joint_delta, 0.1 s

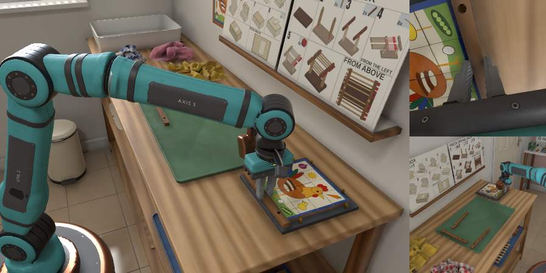R joints 44 14 88 0 78 -118, 591 -516 46, 0 0 -100, -96 28 0, 18. Camera 69 -945 646, 51 67 -55, 80 -61 0

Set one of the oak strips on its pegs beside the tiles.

R500501508500491501498
